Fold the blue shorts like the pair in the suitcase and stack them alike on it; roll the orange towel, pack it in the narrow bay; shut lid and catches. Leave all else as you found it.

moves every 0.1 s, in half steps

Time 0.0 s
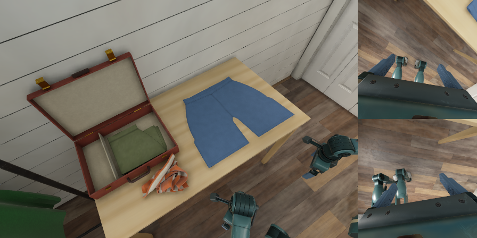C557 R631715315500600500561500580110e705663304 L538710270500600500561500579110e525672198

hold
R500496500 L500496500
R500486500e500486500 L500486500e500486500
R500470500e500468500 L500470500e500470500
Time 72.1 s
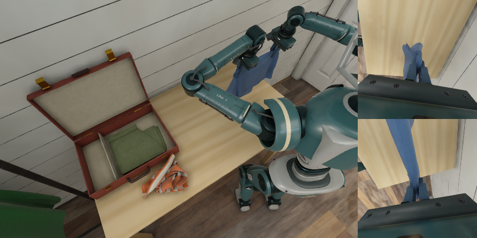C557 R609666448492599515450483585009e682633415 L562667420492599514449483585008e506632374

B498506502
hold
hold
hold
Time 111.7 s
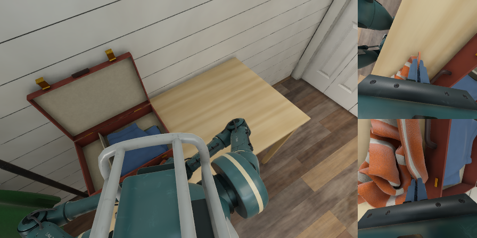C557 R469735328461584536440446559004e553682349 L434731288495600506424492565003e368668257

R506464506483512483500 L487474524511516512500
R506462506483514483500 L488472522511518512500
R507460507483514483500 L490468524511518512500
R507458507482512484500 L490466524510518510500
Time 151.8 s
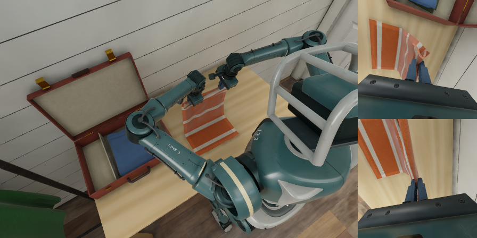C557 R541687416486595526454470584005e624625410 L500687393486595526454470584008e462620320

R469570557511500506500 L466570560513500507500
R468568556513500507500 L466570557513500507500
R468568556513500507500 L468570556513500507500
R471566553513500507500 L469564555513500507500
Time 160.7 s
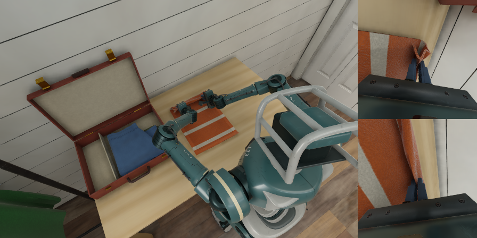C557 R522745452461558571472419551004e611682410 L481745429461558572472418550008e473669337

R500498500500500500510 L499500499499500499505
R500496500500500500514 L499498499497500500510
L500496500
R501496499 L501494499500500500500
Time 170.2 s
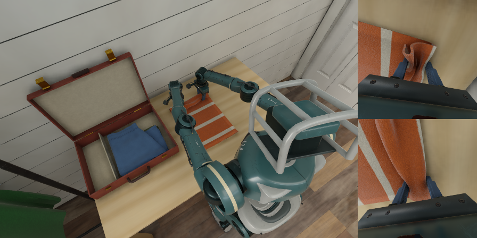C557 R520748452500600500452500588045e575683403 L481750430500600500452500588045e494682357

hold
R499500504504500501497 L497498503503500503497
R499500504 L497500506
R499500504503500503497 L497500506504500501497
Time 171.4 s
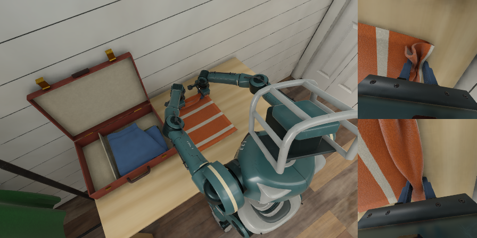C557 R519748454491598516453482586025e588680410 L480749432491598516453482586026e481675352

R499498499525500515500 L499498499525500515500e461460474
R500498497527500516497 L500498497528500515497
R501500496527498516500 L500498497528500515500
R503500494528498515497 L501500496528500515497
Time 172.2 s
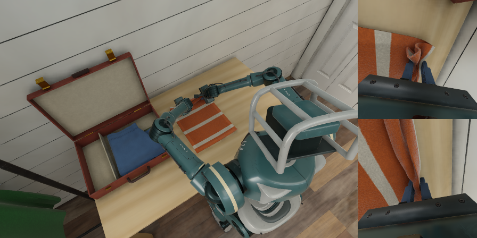C557 R520746452471580553462439570014e604675416 L481747430471580553462440570020e470665343

R503498494528500515500e514502503 L503498494528500515500e492506494
R501496499527500513497 L500498497527498516497
R500494500525500515500 L500496500525498515500
R500496500515500510497 L499498501517500509497
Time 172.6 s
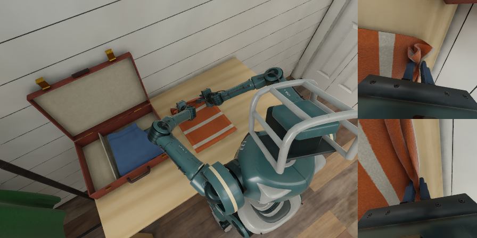C557 R520746451463565566469424557011e607676417 L481747429464565566469424558016e468667341

hold
R499498501 L499500501501500501497
hold
hold
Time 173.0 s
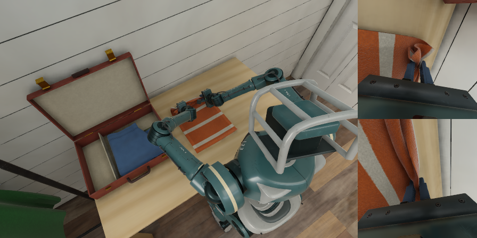C557 R520746451463564567469424557011e607677417 L481747429463564567470423557015e467668341

R501500496 L501500496
R504500493 L503500492
R507500490 L504498490
R507500490500500500504 L506498489499498499500
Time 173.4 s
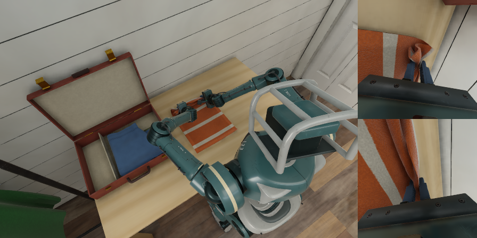C557 R521746450463564567469424557011e608677417 L482747428463564567469423557015e467668340

R506500489493500496500 L506500489493500496500
R504500490486500491511 L504502490486500491508
R504500490482500490500 L506500492482500490500
R504500490480500488508 L506498492480500488512
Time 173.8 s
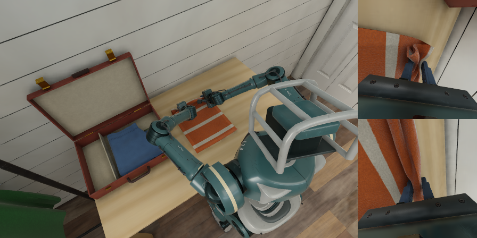C557 R522745448467573560465431564026e608675417 L483746426467573560465431564027e467665340

R506498492480500488500 L507498490480500488500
R506500489480500488508 L506500489480500488508
R507500487482500490500 L506498489482500490500
R509500486482500490508e493486498 L509500486482500490508
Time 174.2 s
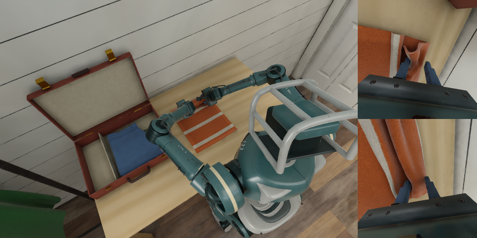C557 R523745445473583549460444572042e608672417 L484746423473583550460444572042e467662340

R510498487482500490500 L509498483482500490500
R512500483482500490508 L510500482483500491508
R512498483483500491500 L510498482483500491500
R510498482485500490509 L512498480483500491508
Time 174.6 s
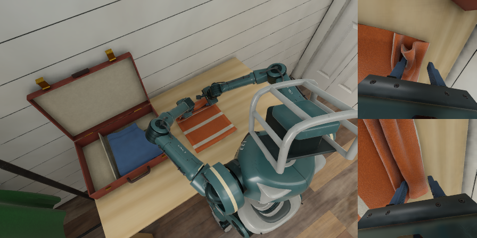C557 R526744441479590538457456579058e608670417 L487745419479590539457456579058e467661339

R510498482485502490500 L509498480483500491500
R509498480485500493500 L509500480483500491500
R512500480489500494500 L512500480487500493500
R512500480493500496504 L512500480493500496504
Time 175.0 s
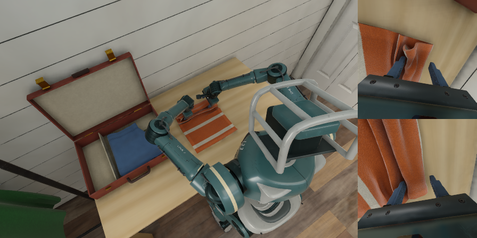C557 R528744437484594530455466583066e608669417 L489745415484594529455467583066e467661339

R510500479494500497500 L512500480496500499500
R510500479496500499500 L510500479496500499500
R512500480496500499500 L510500479496500499500
R510500482497500497504 L510500482496498499504
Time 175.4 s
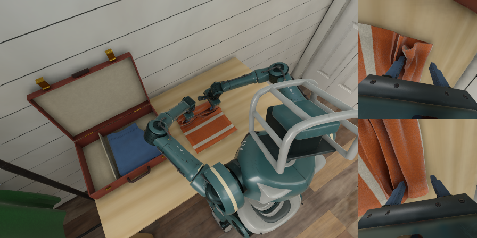C557 R530744433485595527454470583070e609669417 L491745411485595527455470584070e466660338

R507500487497500497500e500494500 L509500486496500496500
R506500492494500497500e499490499 L506500492496500496503
R503494494494500497500e499492499 L501494496494500497500e503494500
R500486500494500497505 L500486500494500497500
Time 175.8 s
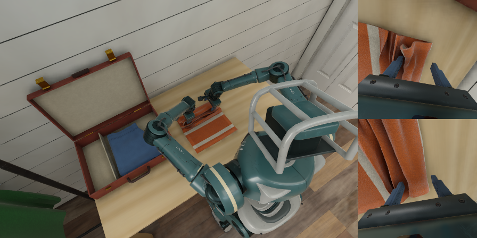C557 R531743431487596523453473584075e609668417 L492744409488596523454474585073e466659337

R499472504494500497500 L499472504494500497500
R497466506493500496500 L499466504493500496505
R496460507493500496500 L497460506493500496500
R497460506493500496505 L497460506494500497500
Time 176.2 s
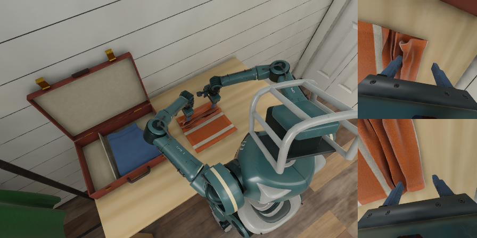C557 R530736432490598518453479586080e609665417 L492737410490598519453479586078e466657337

R497464506494500497500 L497466506494500497500
R497474503494500497500 L499474504494500497500
R499488501 L500486503496500499500
R500496500 L500494500497500500503
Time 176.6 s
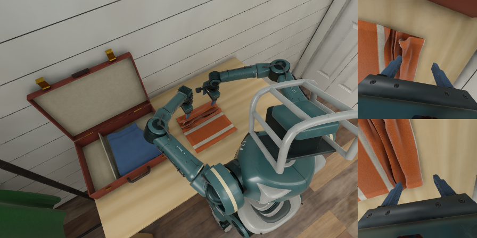C557 R530731433491598515452482586080e608664416 L491732411492598515453482586078e467655337

hold
hold
hold
hold
R499508504497500497497 L499508501497500497497
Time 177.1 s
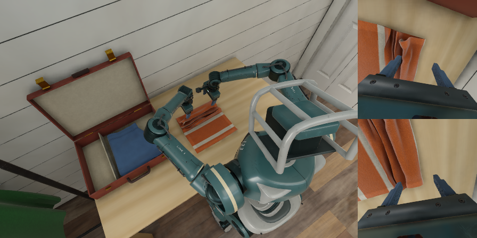C557 R530731433491598515452482586080e608663416 L491732411492599515453483587081e467655337

R498514507493500496500 L496514504493500496500
R497520508490500496497 L491520506493500496497
R496522510492500497497 L493522507493500496497
R494524511493500496497 L494524506493500496497
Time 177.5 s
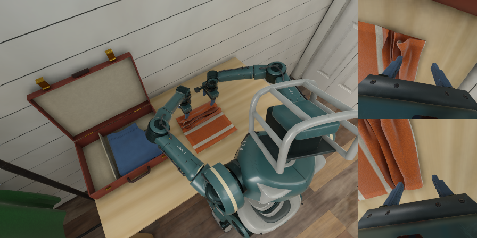C557 R529736435494599509452489587073e605667416 L490737412495599510452489587073e467659339

R496526513492500494497 L493524507490500496497
R497526511492500494497 L491526506490500496497
R497526508493500496497 L493526507493500496497
R497524506493500496497 L496524504493500496497
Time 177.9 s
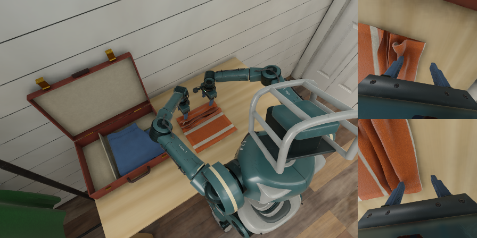C557 R529741437498600503452496587067e601671415 L488742414499600503452496588067e470664342

R500522503493500496497e482510495 L499522501493500496497
R501520501494500497497 L499522499494500497497
R500520500499500499497 L500522497497500500497
R500522500500500500497 L501520499500500500497
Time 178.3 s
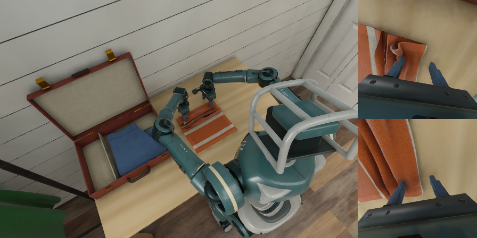C557 R529745437500600500452500588061e598673415 L488746413500600500452500588061e471668344

R501520499501500501497 L500520500501500501497
R501516499500500500497 L499518499500500500497
R501514499500500500497 L499516499500500500497
R500510500500500500497 L499512499500500500497
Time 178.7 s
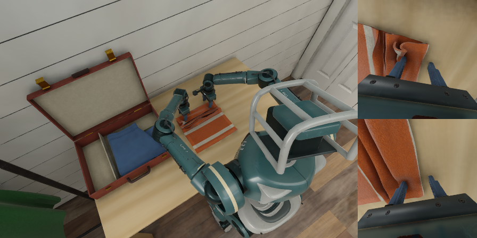C557 R529748437500600500452500588055e598675415 L489748413501600500452500588055e471669344

R500508500500500500497 L497510500501500501497
R500508500500500500497 L497510500501500501497
R499508501500500500497 L496510501501500501497
R500508503500500500497 L496510501501500501497
